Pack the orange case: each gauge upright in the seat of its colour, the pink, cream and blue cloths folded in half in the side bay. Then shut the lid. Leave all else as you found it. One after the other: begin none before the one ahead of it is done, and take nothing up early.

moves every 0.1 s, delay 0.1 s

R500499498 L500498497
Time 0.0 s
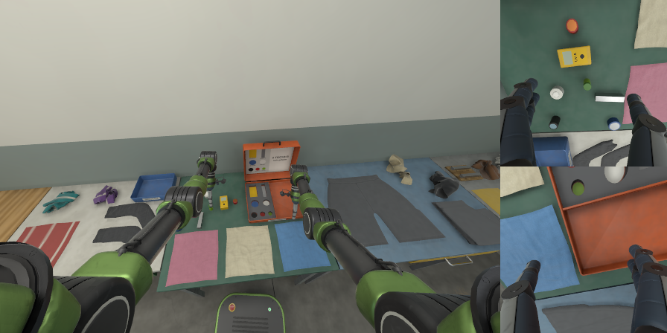C548 R563719369500600500504500600126t500425646i512574647m488574647e560633305 L448708383500600500496500400126t500575645i512426647m488426647e448622319

R501499499501501499500 L500498498501499500500
R503498500502503498500 L500499499501498501500
R506498502503506496500 L499500500502496501500
R509498504505509495500 L499500501503494502500
R512498506506512493500 L498500502504492502500
R515498507507515492500 L498501504505490503500
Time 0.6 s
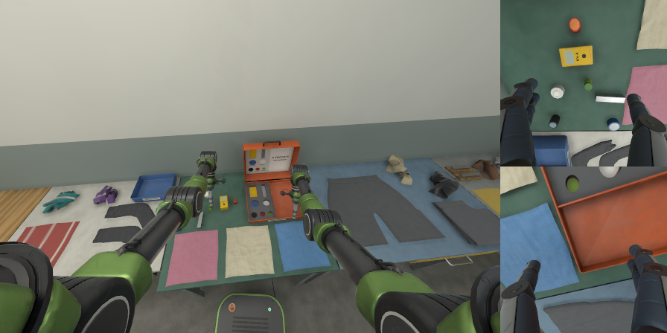C548 R565719370504600503510496599126t500425646i512574647m488574647e561634303 L448708384498600502500502400126t500575645i512426647m488426647e448623318

R517497508508517490500 L498501504506488503500
R518496507509518490500 L498501504506487503500
R518495506509519490500 L498500504506486503500
R517495503509520491500 L499499503506486502500
R517494502509520491500 L499499503505487502500
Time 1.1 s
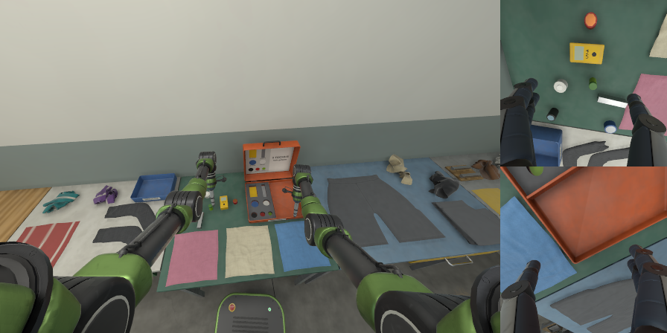C548 R571718373517598511530485594126t500425646i512574647m488574647e561637300 L447709386494600508515509401126t500575645i512426647m488426647e448625316

R517493502509520492500 L499498502505487502500
R517492501509520492500 L498499502505487502500
R516491501509521492500 L498499501505486502500
R515492499508521493500 L498499501505486502500
R515491498508521494500 L499498499504486501500
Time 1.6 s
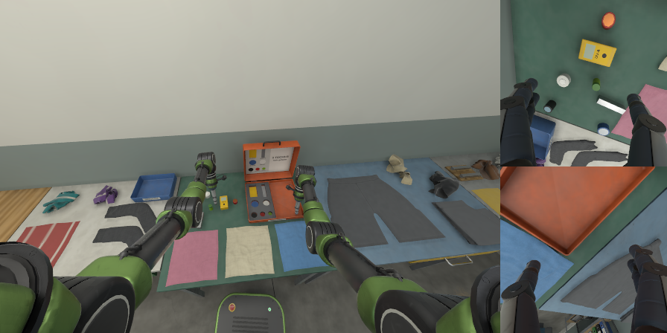C548 R579715375533593515553468578126t500425646i512574647m488574647e562641295 L447709388489598514534517407126t500575645i512426647m488426647e447630312

R514491497508521494500 L499498498504486501500
R514490495508521494500 L499497498504487501500
R513489495508521495500 L499497498504487501500
R513489493508521496500 L499497498504487500500
R512489493508522496500 L500497498503486500500
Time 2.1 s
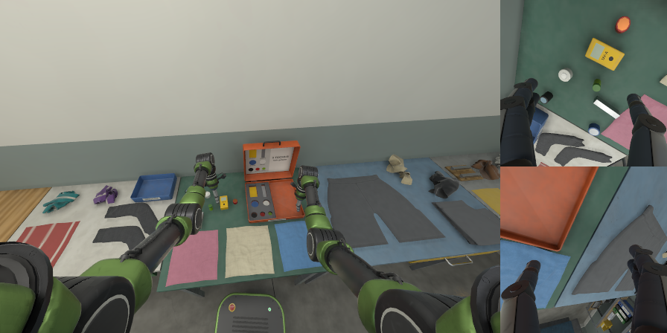C548 R585712374545588514570456556126t500425646i512574647m488574647e563645290 L446709388484597516550522416126t500575645i512426647m488426647e447634308

R510489492508522497500 L500497497503486500500
R509489491508522497500 L500496497503486500500
R509489490508522498500 L500496496503486499500
R509489489508522498500 L500496495503486499500
R508489488508522498500 L501495495502486499500
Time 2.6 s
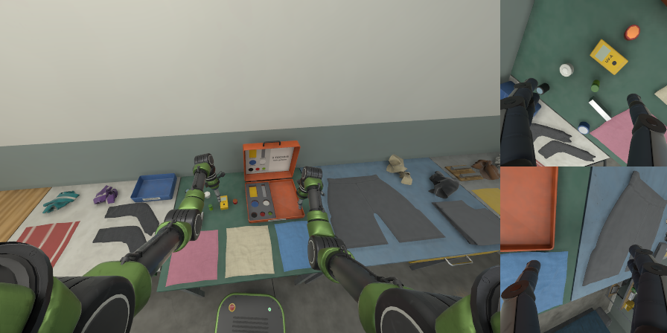C548 R588708371551586509580449531126t500425646i512574647m488574647e563647286 L446708388481597517564525427126t500575645i512426647m488426647e446637305

R506489488507522499500 L501495494502487499500
R504489488507522500500 L501495493502487499500
R502489487507522501500 L501495493502487498500
R502489487507522502500 L502495492501486498500
R501489486507522502500 L503494492501486498500
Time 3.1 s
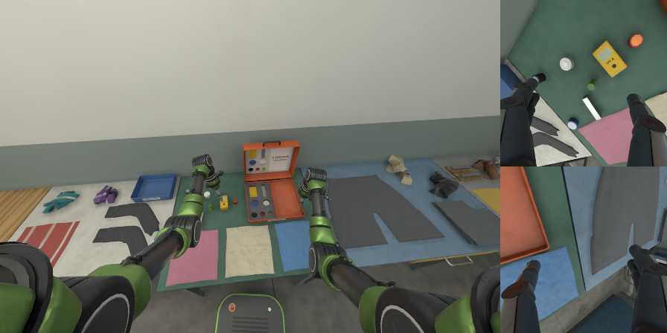C548 R591704367553585502585447501126t500425646i512574647m488574647e564650280 L446706386480597516576526441126t500575645i512426647m488426647e446640301

R501489486507522502500 L503494491501487498500
R501489486508521502500 L503494491501487498500
R500489486508521502500 L503494491501487497500
R499489485507521503500 L503494491501487497500
R498489486507521504500 L504494490500487497500
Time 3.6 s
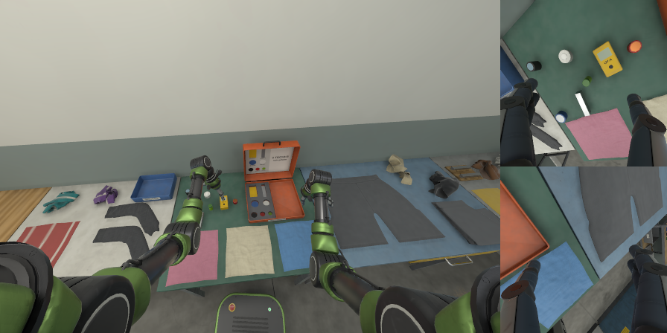C548 R590699361550586494581451468126t500425646i512574647m488574647e562653273 L446704382480597513588524458126t500575645i512426647m488426647e444644295

R496489486507521505500 L504493490500488497500
R495489487507521505500 L505493489500488497500
R495489487507521505500 L505493489500488496500
R494488487507520506500 L505492488500488496500
R494488487507520506500 L505493488500488496500
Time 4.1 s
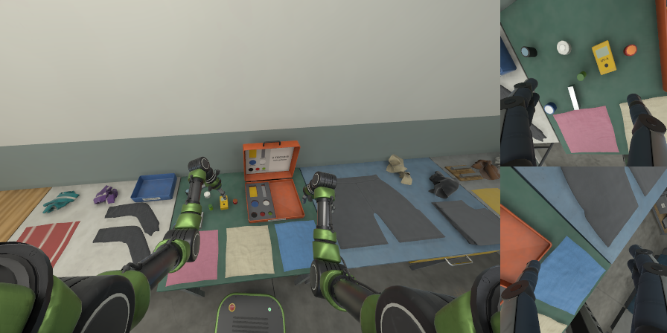C548 R588695356542590489571460441126t500425646i512574647m488574647e562655267 L448701379482598510594520473126t500575645i512426647m488426647e444647290

R493488487507520507500 L506492488499488496500
R492487488507519507500 L506492488499488496500
R491487488507519508500 L506492487499489495500
R490487489507518508500 L506491487499489495500
R490487489507518509500 L507491487499489495500
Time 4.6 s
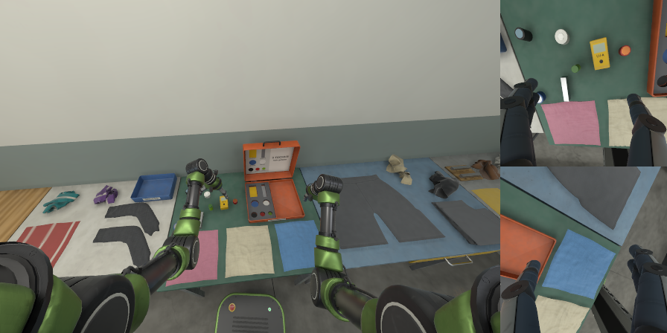C548 R585690352530595489555473421126t500425646i512574647m488574647e561657262 L450698374487599507598514489126t500575645i512426647m488426647e444649286

R490486490507518509500 L507491487499489495500
R490485490507518509500 L507491487498489495500
R489485490506517509500 L507491486498490495500
R489485491506516509500 L507490487498490495500
R489485492506515509500 L507491487498491495500
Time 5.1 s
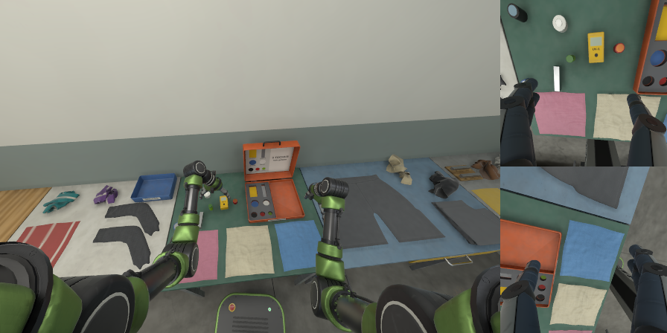C548 R580685348515599492537487408126t500425646i512574647m488574647e560658257 L453695369493600503600507503126t500575645i512426647m488426647e444652281

R490486493506514509500 L507492488498491495500
R491488493505512508500 L506492489499493496500
R492490495505510507500 L505493491499494497500
R493492495504508506500 L504495492499495497500
R495493496503506504500 L503496494
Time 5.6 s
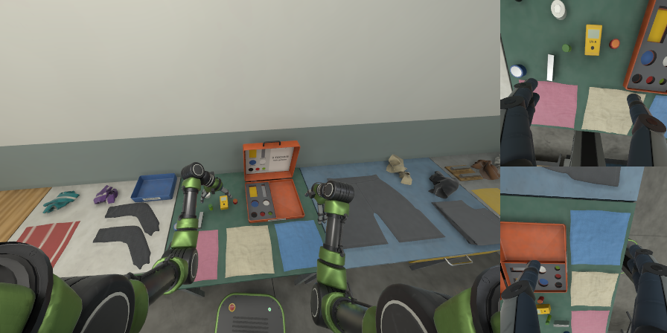C548 R576681346503600498521497402126t500425646i512574647m488574647e560659252 L456692365498600501599502514126t500575645i512426647m488426647e444653278

L502497496
L501498497500499499500
R499499499500501501500
hold
L500499499
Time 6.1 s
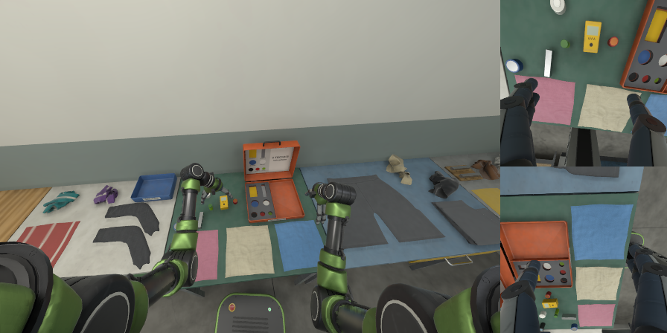C548 R575679346500600500517500401126t500425646i512574647m488574647e559659252 L457692364500600500599500516126t500575645i512426647m488426647e444653277

hold
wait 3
R500498498 L500499498
hold
hold
hold
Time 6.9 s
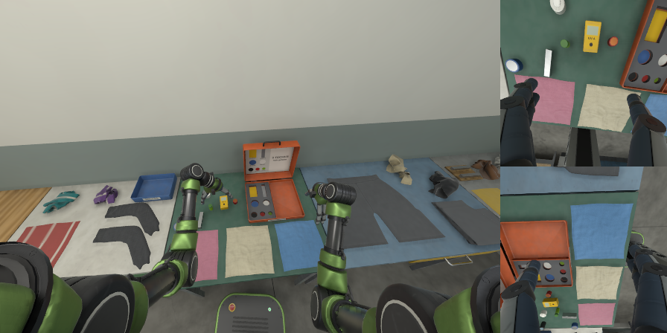C548 R575679346500600500517500401126t500425646i512574647m488574647e559659252 L457691364500600500599500516126t500575645i512426647m488426647e444653277

hold
B504500500
B514500500
B527500500
B538500500
B544500500
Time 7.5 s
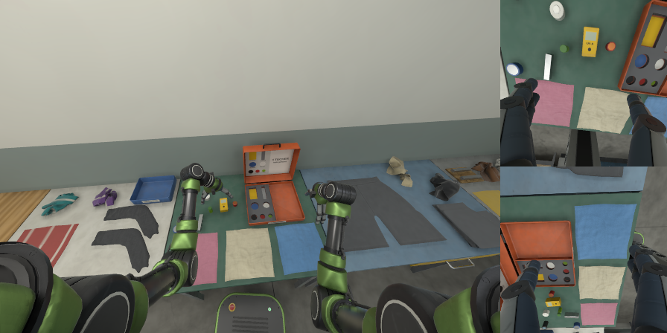C548 R577678352500600500517500401126t500425646i512574647m488574647e561659260 L458691371500600501599500516126t500575645i512426647m488426647e446654285

B543500500
B536500500
B525500500
hold
hold
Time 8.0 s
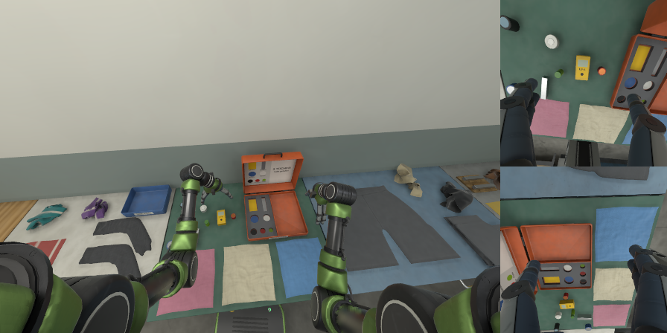C549 R574679345500600499517499401126t500425646i512574647m488574647e557658249 L455691363500600499599500516126t500575645i512426647m488426647e442653274

hold
hold
hold
R500503506
hold
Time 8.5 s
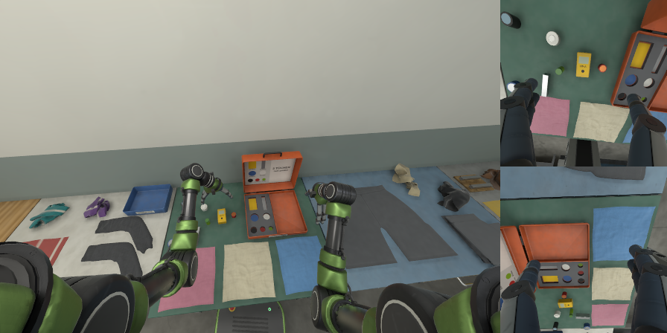C548 R576679345500600500516500401126t500425646i512574647m488574647e559659252 L458692365500600500599500515126t500575645i512426647m488426647e444653278

hold
hold
hold
hold
hold
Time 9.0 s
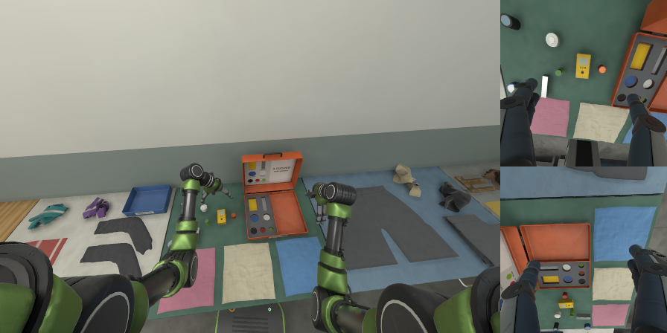C549 R577679345500600500517500401126t500425646i512574647m488574647e561659251 L458691363500600500599500517126t500575645i512426647m488426647e446653276

hold
hold
R500504499e500504501 L500504499e500504501
R500510498e500512500 L500510498e500511500
R500520497e500520500 L500520497e500520500
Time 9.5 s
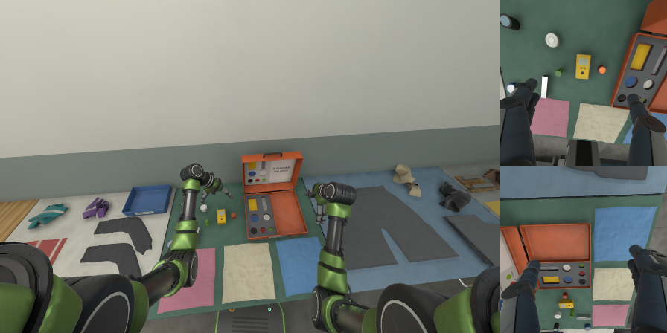C549 R577680345500600500517500401126t500425646i512574647m488574647e561660251 L458693363500600500599500517126t500575645i512426647m488426647e446654276

R500529498e500526499 L500529498e500525500
R500533499e500528499 L500533499e500528500
R500532500e500529500 L500532500e500528501
R500530499e500529501 L500530499e500528501
R500528499e500529501 L500528499e500528501
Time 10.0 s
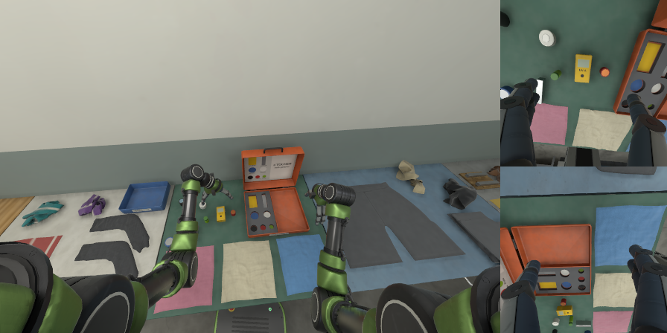C548 R575682345500600500516500401126t500425646i512574647m488574647e558658250 L457694364500600500599500516126t500575645i512426647m488426647e443653277

R500528498e500529501 L500528498e500528501
R500527498e500529501 L500527499e500528501
R500525499e500529502 L500525499e500528502
R500519499e501526504 L500519499e500526503
hold
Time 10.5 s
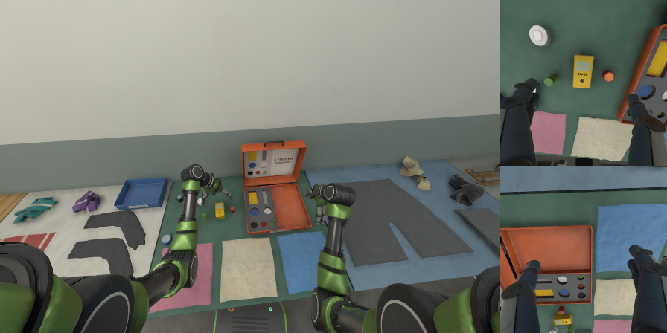C548 R572684344500600500517500401126t500425646i512574647m488574647e556661249 L454696362500600500599500516126t500575645i512426647m488426647e441656274

hold
hold
L499500499
hold
hold
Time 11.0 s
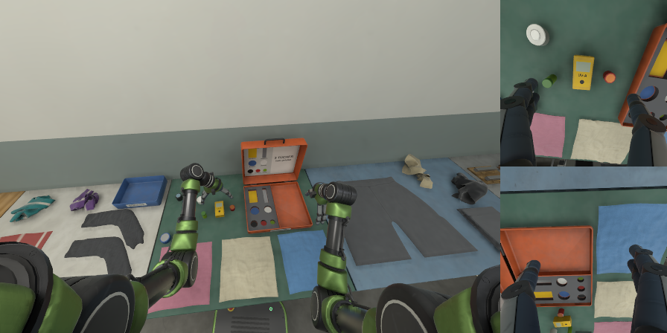C548 R573677346500600500517500401126t500425646i512574647m488574647e558657252 L455690364500600500599500517126t500575645i512426647m488426647e442652277

hold
L500501499t500494500i500506500m500506500
L500503499t500488500i500512500m500512500
L500505499t500488500i500512500m500512500
L500507499501500500500t500489500i500511500m500511500
L500509499t500489500i500511500m500511500
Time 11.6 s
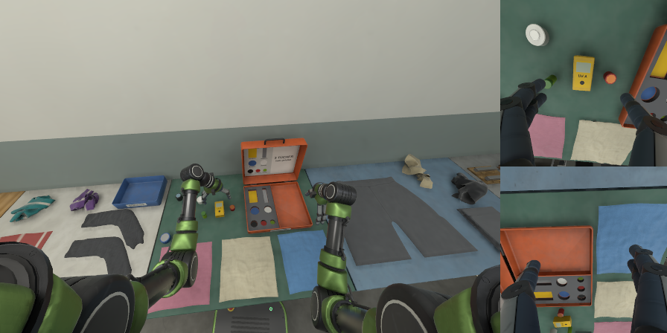C548 R573678346500600500517500401126t500425646i512574647m488574647e558657252 L455691364500600500599500517105t500562646i512439647m488439647e442652276

L499511498t500489500i500511500m500511500
L499513499501500500500t500489500i500511500m500511500
L499513499t500489500i500511500m500511500
L500513499502500500500t500500499i500500499m500500499
L500513499t500493500i500505500m500505500
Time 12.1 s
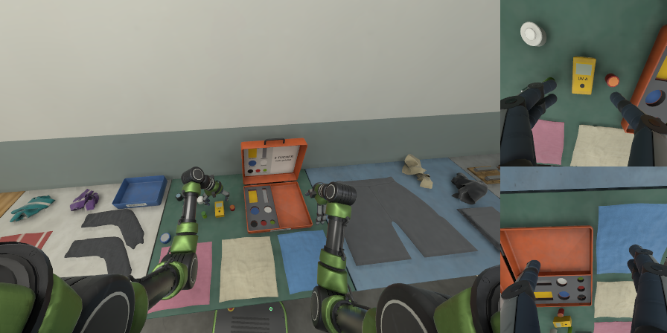C548 R573678346500600500517500401126t500425646i512574647m488574647e558657252 L455696364500600501599500517076t500547646i512454647m488454647e442653275

L500513499t500497500i500503500m500503500
L499513499501500501500t500495500i500505500m500505500
L499513499501500501500t500496500i500504500m500504500
L499513499t500486498i500511499m500511499
L500513499502500500500t500496500i500503500m500503500
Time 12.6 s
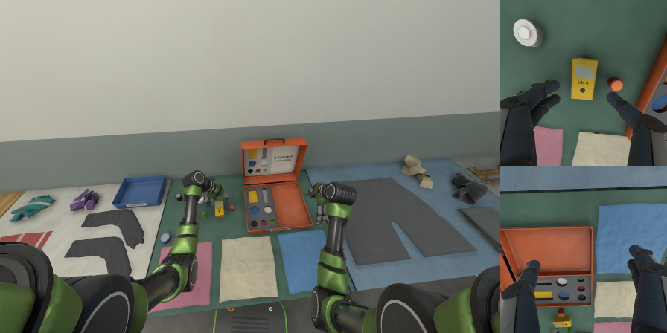C548 R573678346500600500517500401126t500425646i512574647m488574647e558657252 L454701364499600503599500517067t500542646i512458647m488458647e443653274

L500513499t500502500i500499500m500499500
L499514498
L499513499501500500500
L499513499
L499513499501500500500
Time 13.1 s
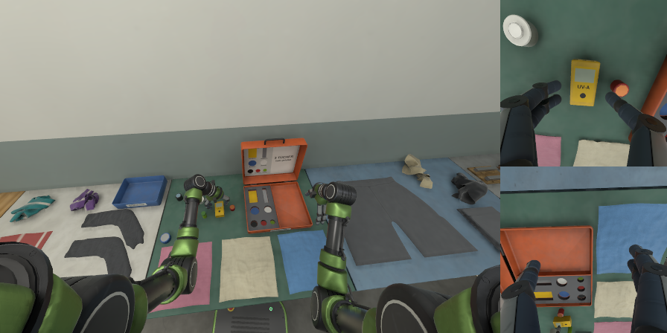C548 R573678346500600500517500401126t500425646i512574647m488574647e558657252 L454707364499600504599500517065t500541645i512459646m488459646e443654273

L500513499502500500500
L500513499
L500512499
L499511499501500501500
L499509499
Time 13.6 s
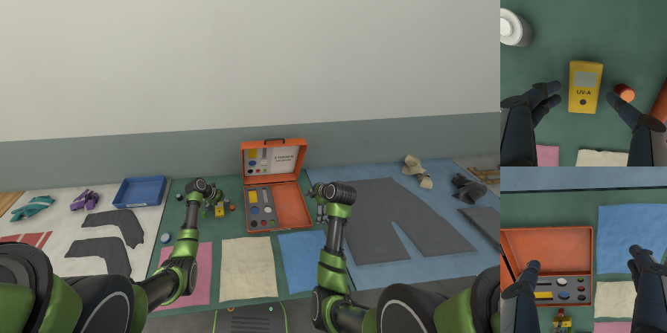C548 R573678346500600500517500401126t500425646i512574647m488574647e558657252 L454712364499600506599500517065t500542645i512459646m488459646e443654272

L500507499
L500506499501500500500
L500504499
hold
hold
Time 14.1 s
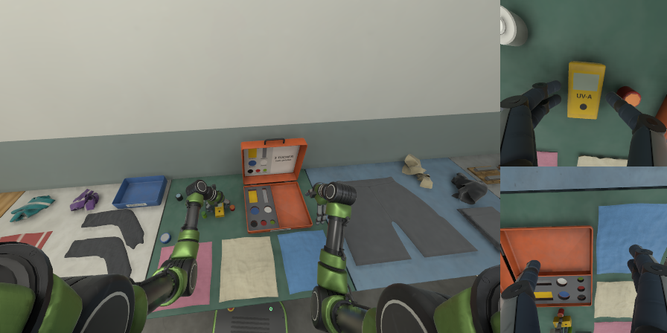C548 R573678346500600500517500401126t500425646i512574647m488574647e558657252 L454715364499600507599500517065t500542645i512459646m488459646e443654271

hold
L500501500
L500502500
L500503500
L499504499
L499504499
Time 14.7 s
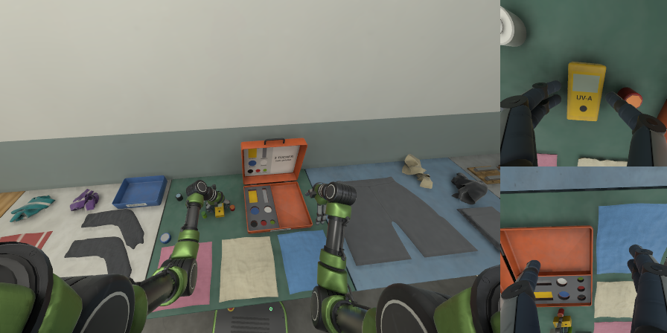C548 R573678346500600500517500401126t500425646i512574647m488574647e558657252 L454716364499600507599500516065t500542645i512459646m488459646e443654272

hold
hold
L500500500
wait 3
Lt500496500i500504500m500504500
Lt500488500i500512500m500512500
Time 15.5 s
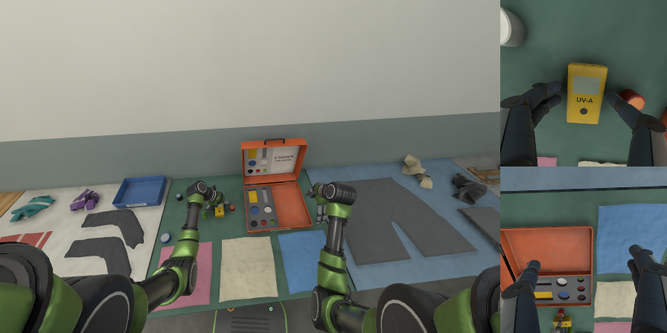C548 R573678346500600500517500401126t500425646i512574647m488574647e558657252 L454717364499600507599500517065t500542645i512459646m488459646e443654272

Lt500488500i500512500m500512500
Lt500497500i500502500m500502500
Lt500495498i500503499m500503499
Lt500490497i500507498m500507498
Lt500486496i500510498m500510498
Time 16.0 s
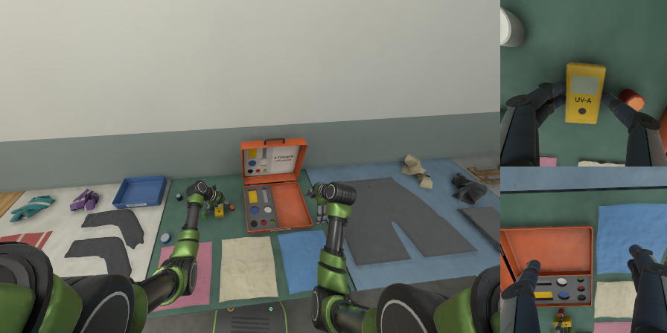C548 R573678346500600500517500401126t500425646i512574647m488574647e558657252 L454717364499600507599500517047t500532645i512468646m488468646e443654272

Lt500488497
Lt500486497i500512498m500512498
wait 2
L500495499i500512498
L501490498
L504482498
L508477498
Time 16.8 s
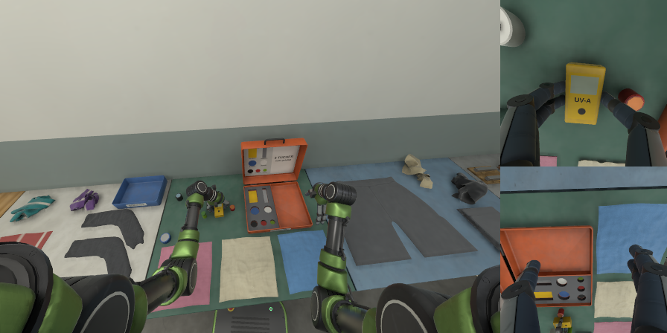C548 R573678346500600500517500401126t500425646i512574647m488574647e558657252 L454716364499600507599500517045t500531644i512469646m488469646e443654271

L515473502
L522472505500501500500
L530476509
L536482511
L540489511500501500500
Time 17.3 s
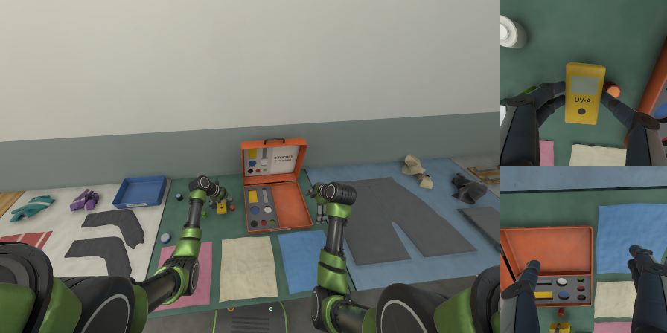C548 R573678346500600500517500401126t500425646i512574647m488574647e558657252 L461706366499600507599500516045t500531644i512469646m488469646e445653274

L542494510500502499500
L543495510
L543497509
L542497509500501500500
R499500499 L542498510500501500500
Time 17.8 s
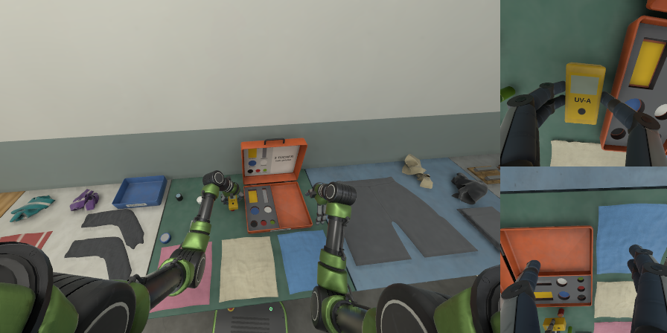C548 R573678346500600500517500401126t500425646i512574647m488574647e558657252 L476704370499600507599500514045t500531644i512469646m488469646e449651278

L541498512501502500500
L541499514
L539500518
L537501520500501500500
L531503522500501499500
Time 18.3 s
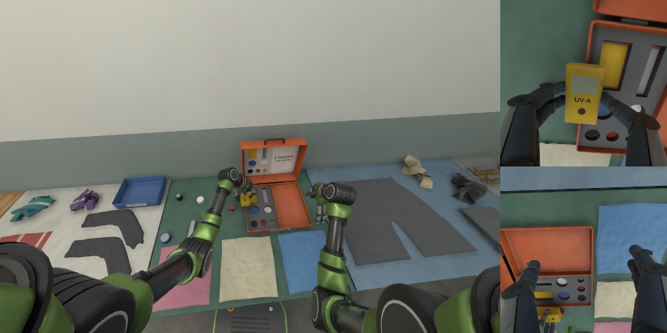C548 R573678346500600500517500401126t500425646i512574647m488574647e558657252 L492704376499600507599500512045t500531644i512469646m488469646e455648285

L526506522
L518509519
L511511515501501500500
L505512510
L502510506
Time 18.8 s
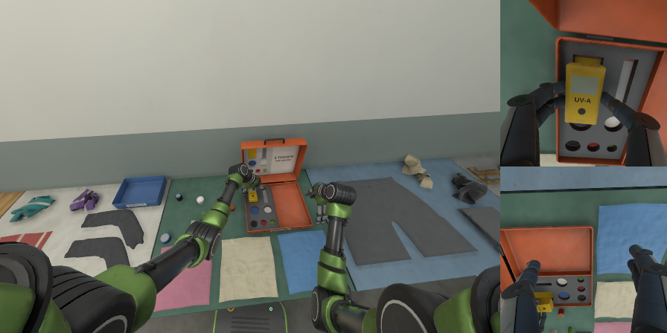C548 R573678346500600500517500401126t500425646i512574647m488574647e558657252 L502708385499600507599500511045t500531644i512469646m488469646e461640297

L500507503
hold
hold
hold
hold
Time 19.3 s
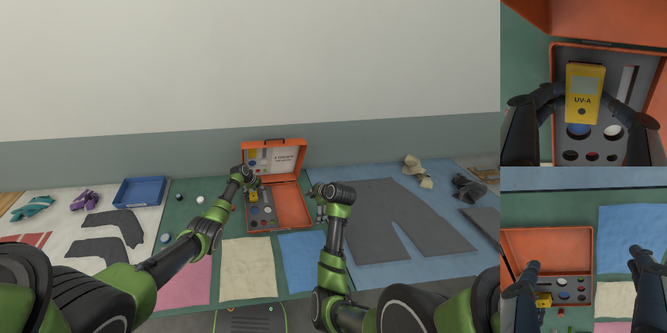C548 R573678346500600500517500401126t500425646i512574647m488574647e558657252 L503710386499600508599500511045t500531644i512469646m488469646e461638298

L499500499
L499502499499500500500
L499504500
L499505500
L499505499
L499505498
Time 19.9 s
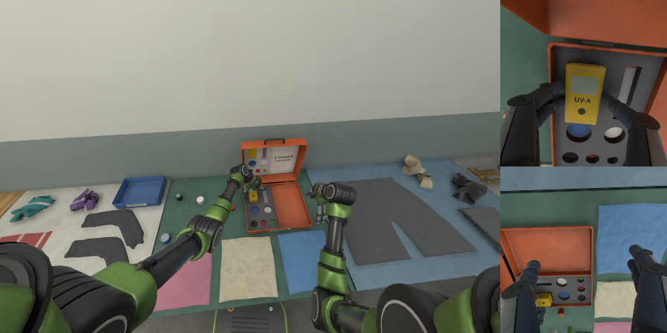C548 R573678346500600500517500401126t500425646i512574647m488574647e558657252 L503712386499600506599500511045t500531644i512469646m488469646e461637300

L500505499
L500506499
L500505499
L499504499
L499499499
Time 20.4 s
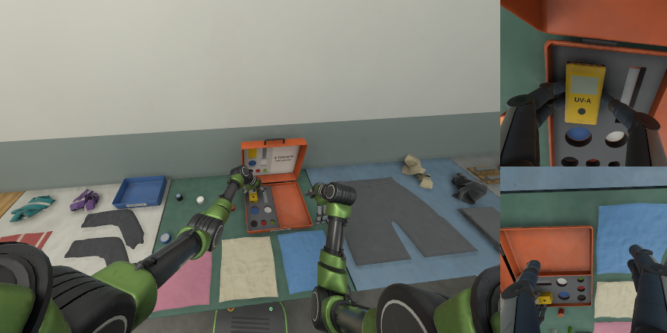C548 R573678346500600500517500401126t500425646i512574647m488574647e558657252 L503714386499600507599500511045t500531644i512469646m488469646e462637301

hold
hold
hold
hold
hold
Lt500491499i500508499m500508499
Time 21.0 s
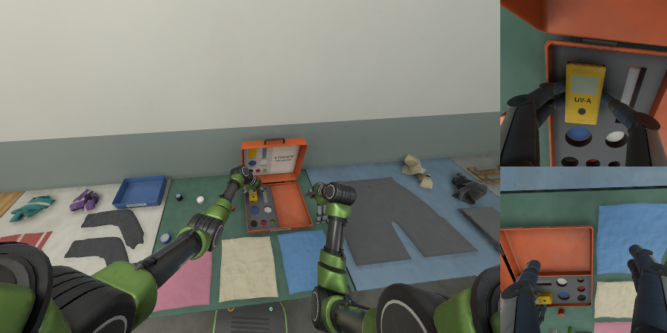C548 R573678346500600500517500401126t500425646i512574647m488574647e558657252 L503714386499600506599500511045t500531644i512469646m488469646e461637300

Lt500498500i500502500m500502500
Lt500501500i500499500m500499500
Lt500502500i500497500m500497500
Lt500503500i500496500m500496500
hold
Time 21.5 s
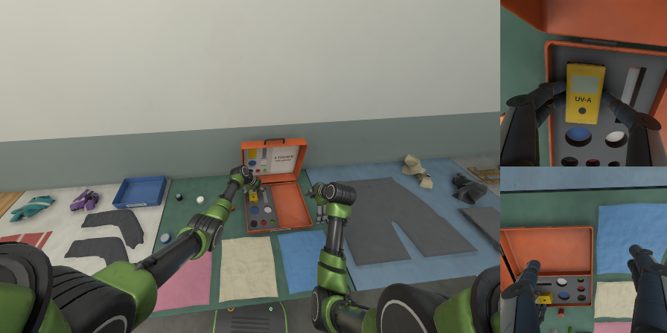C548 R573678346500600500517500401126t500425646i512574647m488574647e558657252 L503714386499600506599500511050t500534645i512466647m488467646e461637300

hold
Lm500498500
Lm500498500
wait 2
L500495498
L499491498
L499484498
L499479496t500501500
